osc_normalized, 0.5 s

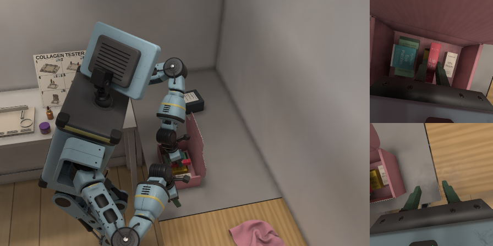R 405 -208 122, 33 8 -94, 26 -97 1, 53. L 409 36 74, 32 11 -94, 28 -96 -1, 21. Base. Camera 411 -1135 1464, 1 72 -69, 100 4 5

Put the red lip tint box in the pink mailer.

[0.000, 0.000, 0.000, 0.000, 0.000, 0.000, 0.03, -0.005, 0.001, -0.136, 0.000, 0.000, 0.000, 0.35, 0.000, 0.000, 0.000]
